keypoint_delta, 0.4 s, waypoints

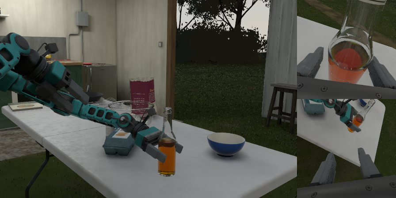R -194 154 769, 56 68 47, 83 -47 -31, 48. L 79 355 929, 75 34 -56, -60 0 -80, 94. Camera 434, 0 18 98, 100 -1 0

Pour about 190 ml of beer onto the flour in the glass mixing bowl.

R500500500 L500500500523500531477500470
